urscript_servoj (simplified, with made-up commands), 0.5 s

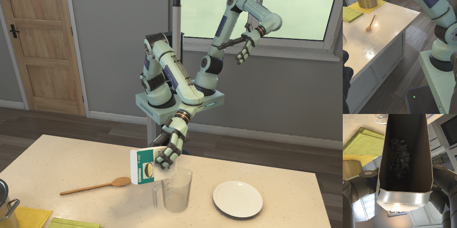R joints 1 36 -11 81 -107 64 27, 754 -591 250, 37 -81 -46, 90 18 40, 43, tips 0 -32 176, 15 33 178, -15 33 178. L joints -9 -2 -2 108 10 100 -38, 387 61 430, -17 -85 -50, -98 17 5, 152, tips 0 92 177, 15 -91 178, -15 -91 178. Torso joints 538. Camera 1475 -984 906, -73 46 -50, 53 85 0
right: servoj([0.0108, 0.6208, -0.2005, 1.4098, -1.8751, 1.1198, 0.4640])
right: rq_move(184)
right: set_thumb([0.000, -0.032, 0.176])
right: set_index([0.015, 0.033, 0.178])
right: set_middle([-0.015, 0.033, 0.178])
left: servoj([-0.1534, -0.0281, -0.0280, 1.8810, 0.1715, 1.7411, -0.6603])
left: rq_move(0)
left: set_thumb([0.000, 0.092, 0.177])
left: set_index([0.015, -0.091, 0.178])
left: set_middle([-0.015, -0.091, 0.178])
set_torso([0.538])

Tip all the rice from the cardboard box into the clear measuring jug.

right: servoj([-0.0848, 0.6743, -0.2913, 1.4885, -2.0961, 1.2448, 0.5904])
right: rq_move(209)
right: set_thumb([0.000, -0.021, 0.174])
right: set_index([0.015, 0.024, 0.176])
right: set_middle([-0.015, 0.025, 0.176])
left: servoj([-0.1531, -0.0290, -0.0283, 1.8829, 0.1725, 1.7399, -0.6611])
